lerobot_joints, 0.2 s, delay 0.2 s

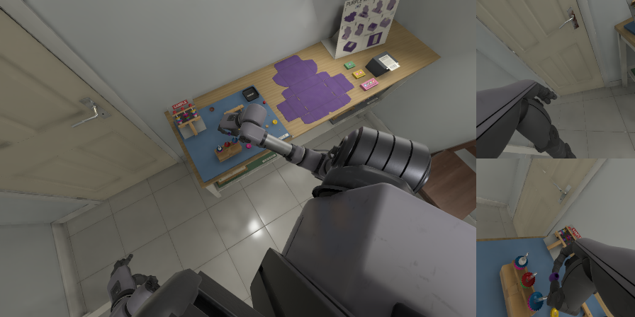R joints -13 20 120 18 -68 4, 411 -334 987, 0 0 -100, 99 11 0, 4, tips 15 31 108, 22 56 110, 5 44 66, -12 41 59, -27 39 54. L joints -14 6 128 4 -77 4, 390 290 1015, 0 0 -100, -100 0 0, 96, tips 15 12 123, 26 -105 124, 5 -106 125, -16 -106 122, -40 -102 103. Torso joints 626. Base. Camera 187 -45 1710, 16 -27 -95, -86 -51 0
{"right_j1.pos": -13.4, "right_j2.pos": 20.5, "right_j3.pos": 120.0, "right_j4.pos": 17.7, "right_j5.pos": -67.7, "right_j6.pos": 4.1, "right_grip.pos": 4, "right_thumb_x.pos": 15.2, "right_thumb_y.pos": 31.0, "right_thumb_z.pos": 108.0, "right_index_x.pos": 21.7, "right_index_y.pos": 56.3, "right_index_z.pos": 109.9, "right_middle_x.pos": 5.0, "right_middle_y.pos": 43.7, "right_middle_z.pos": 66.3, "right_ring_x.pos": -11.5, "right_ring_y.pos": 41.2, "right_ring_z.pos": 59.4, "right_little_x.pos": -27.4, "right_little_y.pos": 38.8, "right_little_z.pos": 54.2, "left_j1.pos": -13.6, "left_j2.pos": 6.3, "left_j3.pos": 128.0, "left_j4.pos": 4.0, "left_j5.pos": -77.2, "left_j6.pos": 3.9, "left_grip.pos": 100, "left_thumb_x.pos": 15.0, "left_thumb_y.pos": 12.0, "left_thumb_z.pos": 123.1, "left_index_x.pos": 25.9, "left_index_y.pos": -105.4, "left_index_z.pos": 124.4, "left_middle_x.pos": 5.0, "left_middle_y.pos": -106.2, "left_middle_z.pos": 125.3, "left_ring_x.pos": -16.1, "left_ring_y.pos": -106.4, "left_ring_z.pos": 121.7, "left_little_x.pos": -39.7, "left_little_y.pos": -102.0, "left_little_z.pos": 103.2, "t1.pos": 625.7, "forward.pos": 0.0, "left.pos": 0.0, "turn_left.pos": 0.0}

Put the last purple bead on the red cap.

{"right_j1.pos": -13.0, "right_j2.pos": 17.5, "right_j3.pos": 120.7, "right_j4.pos": 16.3, "right_j5.pos": -69.4, "right_j6.pos": 2.4, "right_grip.pos": 0, "right_thumb_x.pos": 16.3, "right_thumb_y.pos": 34.8, "right_thumb_z.pos": 107.3, "right_index_x.pos": 21.7, "right_index_y.pos": 52.6, "right_index_z.pos": 108.2, "right_middle_x.pos": 5.0, "right_middle_y.pos": 43.8, "right_middle_z.pos": 66.2, "right_ring_x.pos": -11.4, "right_ring_y.pos": 41.2, "right_ring_z.pos": 59.3, "right_little_x.pos": -27.2, "right_little_y.pos": 38.9, "right_little_z.pos": 54.1, "left_j1.pos": -13.7, "left_j2.pos": 6.3, "left_j3.pos": 128.0, "left_j4.pos": 4.1, "left_j5.pos": -77.2, "left_j6.pos": 4.0, "left_grip.pos": 100, "left_thumb_x.pos": 15.0, "left_thumb_y.pos": 11.9, "left_thumb_z.pos": 123.1, "left_index_x.pos": 25.9, "left_index_y.pos": -105.4, "left_index_z.pos": 124.4, "left_middle_x.pos": 5.0, "left_middle_y.pos": -106.2, "left_middle_z.pos": 125.3, "left_ring_x.pos": -16.1, "left_ring_y.pos": -106.4, "left_ring_z.pos": 121.7, "left_little_x.pos": -39.7, "left_little_y.pos": -102.0, "left_little_z.pos": 103.2, "t1.pos": 625.8, "forward.pos": 0.1, "left.pos": 0.0, "turn_left.pos": 0.0}
